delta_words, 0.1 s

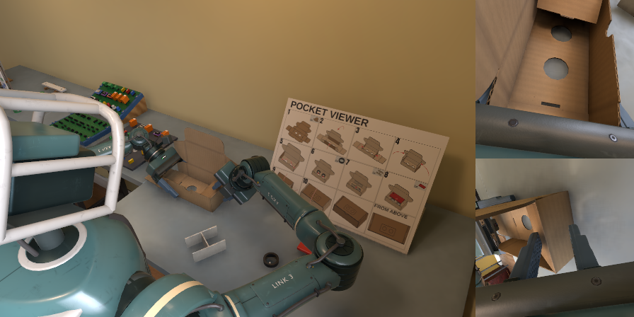R -93 694 775, -47 74 47, 62 66 -41, 36. L -216 729 860, 68 58 -45, -55 0 -83, 95. Base. Camera 744, -4 60 80, 100 7 0

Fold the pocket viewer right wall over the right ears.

R left 3 down 11 away 3 tipnear 2 tipright 2 close 1 L right 1 down 4 tipaway 0 close 1 B500500500
